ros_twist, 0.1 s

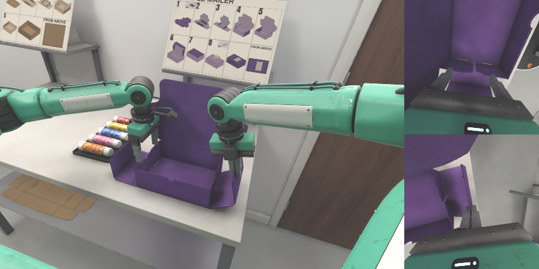R 551 -194 115, 0 -27 -96, -1 -96 27, 2. L 585 108 87, 2 -1 -100, -100 3 -2, 90. Base. Camera 108 -194 521, 81 20 -55, 28 -96 7

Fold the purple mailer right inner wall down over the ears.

right_twist: {linear: {x: 0.008, y: 0.145, z: 0.067}, angular: {x: -0.50, y: -0.07, z: 0.00}}
right_gripper: {position: 0.000}
left_twist: {linear: {x: 0.000, y: 0.000, z: 0.000}, angular: {x: 0.00, y: 0.00, z: 0.00}}
left_gripper: {position: 0.090}
cmd_vel: {linear: {x: 0.000, y: 0.000}, angular: {z: 0.00}}
